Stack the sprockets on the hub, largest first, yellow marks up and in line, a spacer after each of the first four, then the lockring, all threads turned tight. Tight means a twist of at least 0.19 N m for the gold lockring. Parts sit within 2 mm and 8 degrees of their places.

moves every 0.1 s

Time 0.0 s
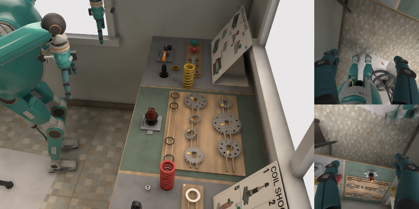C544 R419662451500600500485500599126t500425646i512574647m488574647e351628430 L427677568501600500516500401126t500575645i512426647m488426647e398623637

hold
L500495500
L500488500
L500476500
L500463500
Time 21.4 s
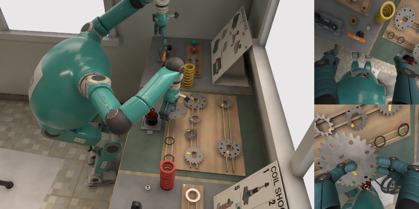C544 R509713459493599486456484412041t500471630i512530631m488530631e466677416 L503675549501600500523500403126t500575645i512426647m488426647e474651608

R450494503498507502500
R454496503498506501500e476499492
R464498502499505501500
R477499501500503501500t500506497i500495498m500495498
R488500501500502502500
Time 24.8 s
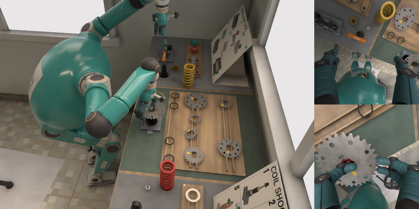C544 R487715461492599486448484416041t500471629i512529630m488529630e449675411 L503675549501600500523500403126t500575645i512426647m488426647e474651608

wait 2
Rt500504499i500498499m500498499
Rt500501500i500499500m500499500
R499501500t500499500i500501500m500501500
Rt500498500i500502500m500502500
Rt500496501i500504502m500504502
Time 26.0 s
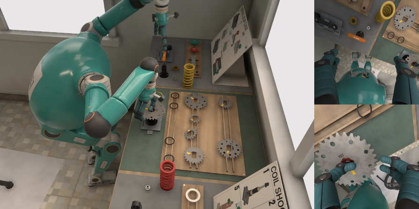C544 R487714460493599487447485416051t500469633i512537638m488537638e448675410 L503675549501600500523500403126t500575645i512426647m488426647e474651608

Rt500490502
Rt500489501
Rt500489501
hold
Rt500490502
R501502501
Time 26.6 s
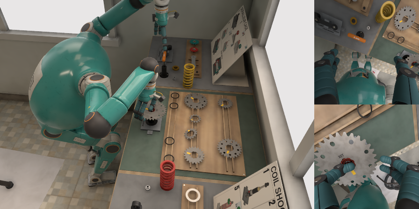C544 R487714460493599487447485416054t500466631i512537638m488537638e448675410 L503675549501600500523500403126t500575645i512426647m488426647e474651608

R501501501t500491503
R502500501
R502499501t500492504
R501499501t500494504
R500499501
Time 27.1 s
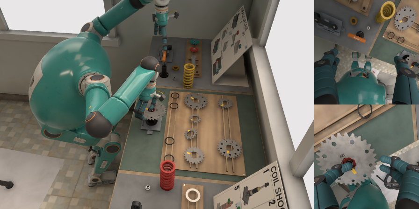C544 R487713461492599487447484416061t500459634i512537638m488537638e449675411 L503675549501600500523500403126t500575645i512426647m488426647e473651608

R501495501t500500502
R502492503501500499500t500501502
R507495511505500497500t500503501
R511500517508500495500
R512504518509500495500
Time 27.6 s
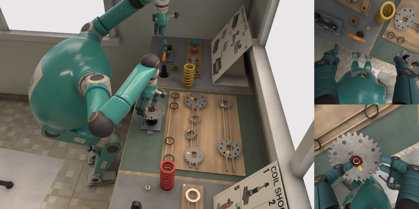C544 R490711465496600493447492416059t500461636i512537638m488537638e451675411 L503675549501600500523500403126t500575645i512426647m488426647e473651608

R510506515508500496500t500501500
R505508509
R501509503
R500503500
R500499500
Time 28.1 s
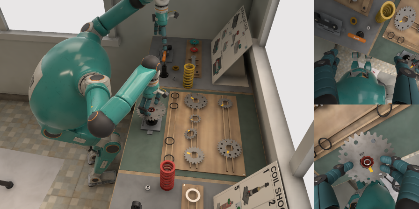C544 R493713469500600499447499415058t500461636i512537637m488537637e451675411 L503675549501600500523500403126t500575645i512426647m488426647e473651608

R500497500
R500496500
R500497500
hold
hold
hold
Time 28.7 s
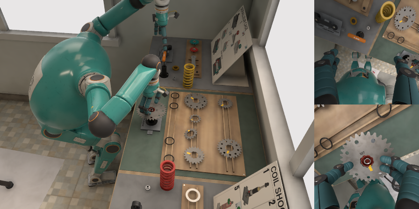C544 R493712469500600500447500415058t500462636i512537638m488537638e452675411 L503675549501600500523500403126t500575645i512426647m488426647e474651608

hold
R500501500
R500503500
R500505500
R500502500
R500498500
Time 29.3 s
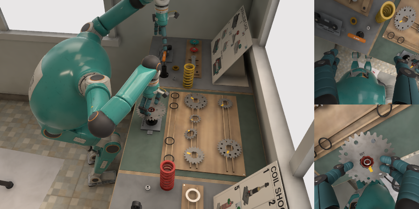C544 R493713469500600500447499415058t500462636i512537638m488537638e452675411 L503675549501600500523500403126t500575645i512426647m488426647e473651608

R500497500
R500497500
R500498500
R500499500
hold
hold
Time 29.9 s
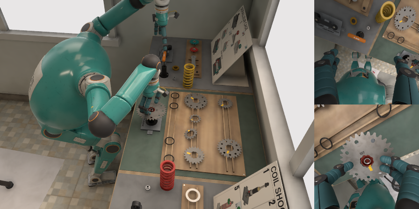C544 R493712469500600500447500415058t500462636i512537638m488537638e452675411 L503675549501600500523500403126t500575645i512426647m488426647e474651608

R500494500t500493509i500508509m500508509
R500489500
R502488502
R503491504498500501500
R505496508497500502500
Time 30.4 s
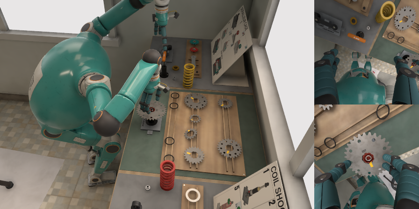C544 R493707470499600498447498415074t500454645i512545647m488545647e456675412 L503675549501600500523500403126t500575645i512426647m488426647e474651608

R507501511496500502500
R508503512495500503500
R507504511495501503500
R506506509496501502500
R504508507497500502500
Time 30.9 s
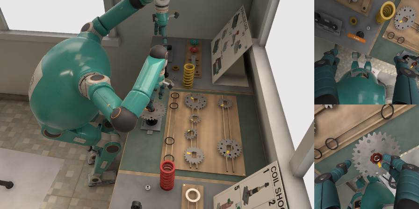C544 R497710476494599490447489416074t500454645i512545647m488545647e470676418 L503675549501600500523500403126t500575645i512426647m488426647e474651608

R502509504
R501509501
R499506498
R498502496
R498500497
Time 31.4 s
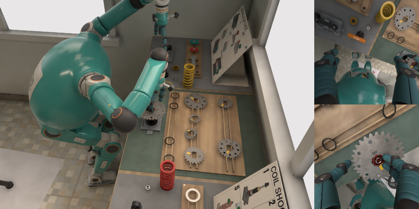C544 R497713476493599489447487416074t500454645i512545647m488545647e470677418 L503675549501600500523500403126t500575645i512426647m488426647e474651608

R498500498
R497500499
R497500500
R497500500
Rt500499500
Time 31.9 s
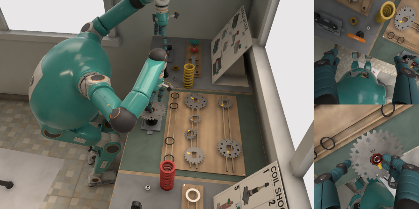C544 R495712475493599489447488416074t500454645i512545647m488545647e469676417 L503675549501600500523500403126t500575645i512426647m488426647e474651608

R499500500
R499500500
R500499500
R501499499
Rt500501500
R499500500
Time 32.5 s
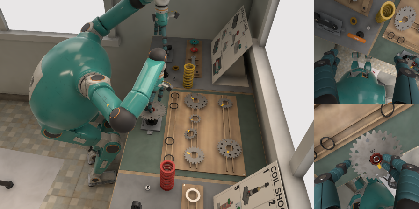C544 R495712475493599490447488416074t500453645i512545647m488545647e469676417 L503675549501600500523500403126t500575645i512426647m488426647e474651608

hold
R500500501
R502500503
R504500505
R504500506
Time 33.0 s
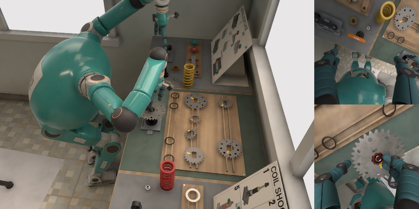C544 R496712477493599490447488416074t500454645i512545647m488545647e471676418 L503675549501600500523500403126t500575645i512426647m488426647e473651608

R504500507
R503499505
R502497502
R500493500
R499490499
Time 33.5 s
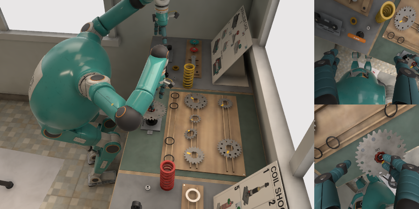C544 R497710478493599490447488416074t500454645i512545647m488545647e474677420 L503675549501600500523500403126t500575645i512426647m488426647e474651608

R497490495502500499500
R495492489504500498500
R492496484505500496500
R490500482505500496500
R492501485505500497500
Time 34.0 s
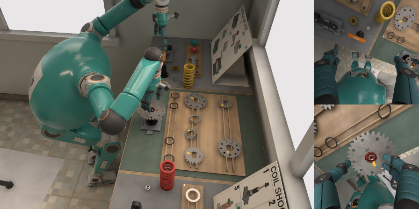C544 R494708471499600497447497416074t500454645i512545647m488545647e461675414 L503675549501600500523500403126t500575645i512426647m488426647e474651608

R495501490e478501492
R498500495502500499500e490503496
R499500497
hold
hold
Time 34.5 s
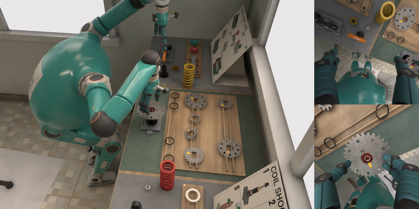C544 R493708469500600500447500415074t500454645i512545647m488545647e454676412 L503675549501600500523500403126t500575645i512426647m488426647e474651608

R500500500
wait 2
Rt500506494i500495495m500495495
hold
Rt500505493i500495493m500495493
Rt500502499i500500501m500499500
Rt500505500i500497501m500497501
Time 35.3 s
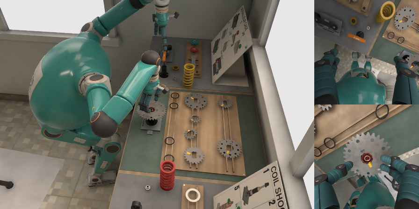C544 R493708469500600500447500415062t500461639i512540642m488539641e454676412 L503675549501600500523500403126t500575645i512426647m488426647e474651608

Rt500501499i500499499m500500499
Rt500502501i500496498m500497498
Rt500505501i500495498m500494498
Rt500497500i500501497m500500497
Rt500498500i500502500m500501500
Rt500502499i500499500m500499500
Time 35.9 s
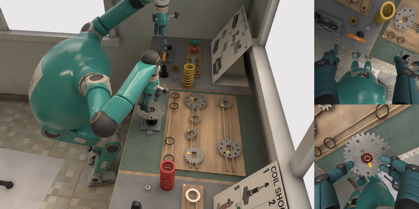C544 R493708469500600500447500415054t500465639i512536640m488535639e454676412 L503675549501600500523500403126t500575645i512426647m488426647e474651608

Rt500499500i500501500m500501500
Rt500502499i500498499m500498499
Rt500505498i500496498m500496498
Rt500498498i500502499m500502499
R500503500t500496499
R500509500
R500513500
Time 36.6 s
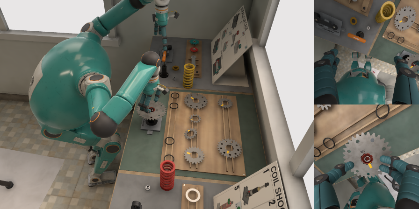C544 R493709469500600500447500415057t500463637i512537638m488537638e453676411 L503675549501600500523500403126t500575645i512426647m488426647e474651608

R500512500
R500509500
R500506500
R500502500
R500498500
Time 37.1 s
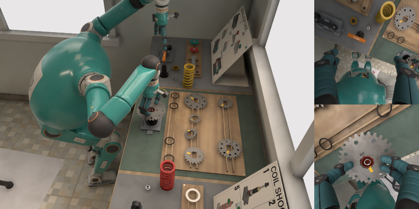C544 R493713469500600500447500415058t500462637i512538638m488537638e451676411 L503675549501600500523500403126t500575645i512426647m488426647e473651608

R500496500
R500496500
R500497500
R500498500
hold
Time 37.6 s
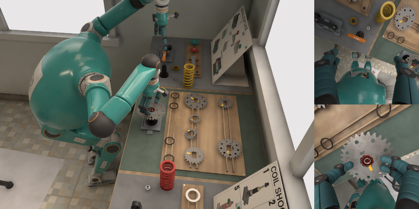C544 R493712469500600500447500415058t500462637i512538638m488537638e452675411 L503675549501600500523500403126t500575645i512426647m488426647e474651608

hold
R500495500t500498503i500504505m500504505
R500490500t500493508i500504507m500504507
R502489503499500501500i500505507m500505507
R503491505498500501500i500503504m500504504
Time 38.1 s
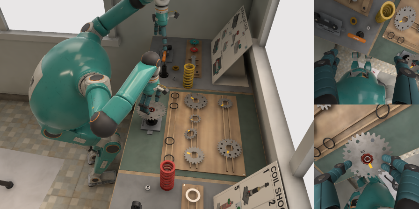C544 R493708470500600499447499415070t500456644i512543645m488542644e454675412 L503675549501600500523500403126t500575645i512426647m488426647e474651608

R505496508497500502500i500502502
R507501510495500503500t500499501m500501501
R508504512495500503500
R508504512495500503500
R506505509496500502500
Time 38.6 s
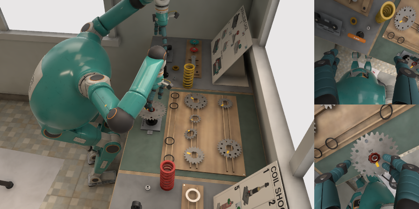C544 R496708475495600492447490416074t500454646i512545647m488545647e468676417 L503675549501600500523500403126t500575645i512426647m488426647e474651608

R504508506497500502500
R502509503
R500509501
R499505498
R498502497
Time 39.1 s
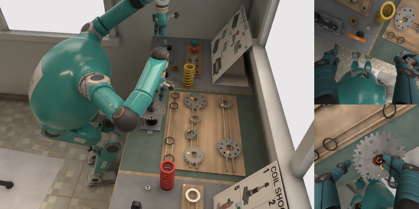C544 R497712476493599489447487416074t500454646i512545647m488545647e471677418 L503675549501600500523500403126t500575645i512426647m488426647e474651608

R498500497
R498500498
R497500499
R497500500
R498500501
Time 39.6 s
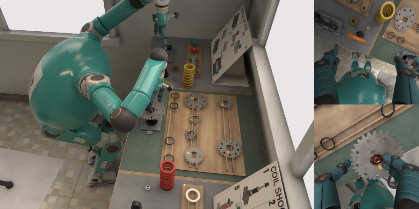C544 R496712475493599489447487416074t500454646i512545647m488545647e470676418 L503675549501600500523500403126t500575645i512426647m488426647e474651608

R498500500
R498499500
R498499500
R500500499
R503500498
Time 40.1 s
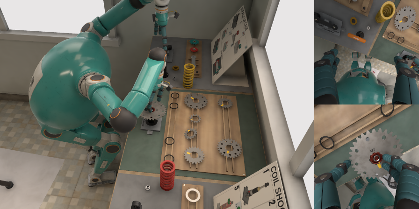C544 R495712475493599489447487416074t500454646i512545647m488545647e469676417 L503675549501600500523500403126t500575645i512426647m488426647e474651608

R501500499
R499500501
hold
R500500501
R502500503
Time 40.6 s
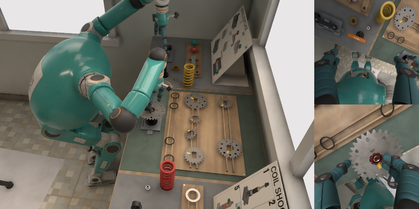C544 R495712475493599489447487416074t500454646i512545647m488545647e469676417 L503675549501600500523500403126t500575645i512426647m488426647e474651608

R503500505
R504500506
R504500507
R503499505
R501497502
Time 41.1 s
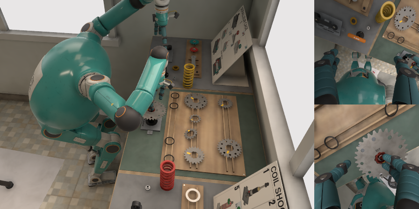C544 R497712478493599489447487416074t500454646i512545647m488545647e474677420 L503675549501600500523500403126t500575645i512426647m488426647e474651608

R500493500
R500489499
R498489495502500499500
R495492489504500498500
R491497483505500496500
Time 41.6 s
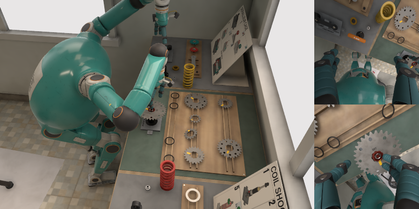C544 R496707476495600492447490416074t500454646i512545647m488545647e470676418 L503675549501600500523500403126t500575645i512426647m488426647e474651608

R490500481506500496500
R492501485505500497500
R495501491503500498500
R498501496502500499500
R499500497
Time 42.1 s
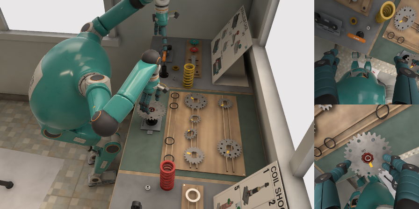C544 R493708470500600499447499416074t500454646i512545647m488545647e454675412 L503675549501600500523500403126t500575645i512426647m488426647e474651608

hold
hold
R500500500
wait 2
Rt500505496i500495495m500495495
hold
Rt500505493i500495493m500495493
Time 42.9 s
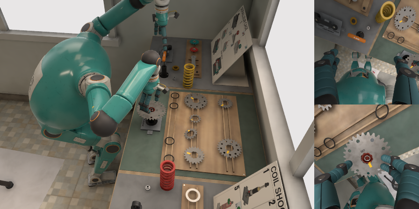C544 R493708469500600500447500416064t500458642i512540642m488540642e453675412 L503675549501600500523500403126t500575645i512426647m488426647e474651608

Rt500504495i500499498m500499498
Rt500504499i500498500m500498500
Rt500500499i500499498m500499498
Rt500500501i500498499m500498499
Rt500504501i500496499m500496499
Rt500499499i500500499m500500499
Rt500501500i500500499m500500499
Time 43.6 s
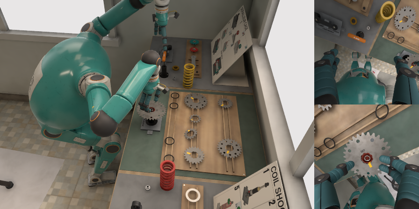C544 R493708469500600500447500416056t500463639i512536639m488536639e453675412 L503675549501600500523500403126t500575645i512426647m488426647e474651608

Rt500504498i500497499m500498499
Rt500499498i500501499m500501499
hold
hold
R500507500
R500512500m500501500
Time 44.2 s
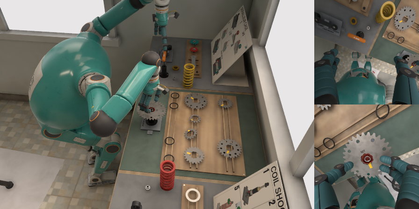C544 R493710469500600500447500416058t500462637i512537638m488537638e453675412 L503675549501600500523500403126t500575645i512426647m488426647e474651608

R499513500
R500511500
R500508500e498503498
R500504500
R500500500
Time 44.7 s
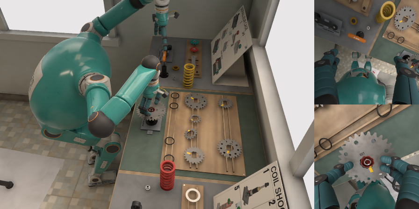C544 R493713469500600500446500416059t500461637i512537637m488537638e451675411 L503675549501600500523500403126t500575645i512426647m488426647e474651608

R500497500
R500496500i500501501
R500497500
R500498500
hold
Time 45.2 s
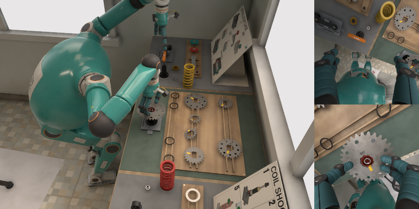C544 R493712469500600500446500416059t500461637i512538638m488537638e452675411 L503675549501600500523500403126t500575645i512426647m488426647e473651608

hold
hold
R500494500t500493509i500507508m500507509
R500489500
R502488502m500505506
R503491505498500501500t500498502m500501502
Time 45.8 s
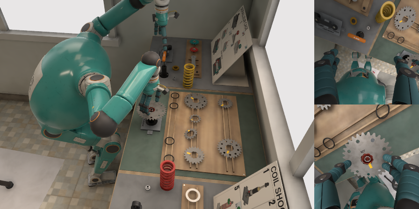C544 R493708470500600500447500415074t500454645i512545646m488545646e454675412 L503675549501600500523500403126t500575645i512426647m488426647e474651608

R505496508496500502500
R507502511495500503500
R508504511495501503500
R508504511495501503500
R506506509496500503500
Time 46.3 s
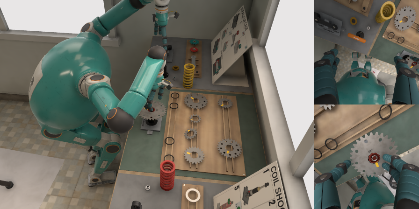C544 R496708474496600492446491416075t500453646i512545646m488545647e468676417 L503675549501600500523500403126t500575645i512426647m488426647e474651608

R504508507497500502500
R502509503
R500508501
R499505498
R498502497
